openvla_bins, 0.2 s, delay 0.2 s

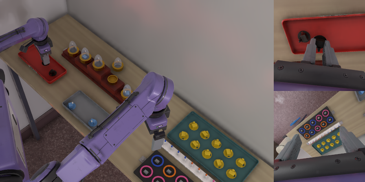R 39 122 1048, -4 60 80, -34 -76 55, 94. L -435 -149 1667, -4 60 80, -53 -69 49, 20. Base. Camera 1323, 5 -60 -80

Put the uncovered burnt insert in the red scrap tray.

128 128 128 128 128 128 255 128 133 135 128 128 128 33 128 128 128
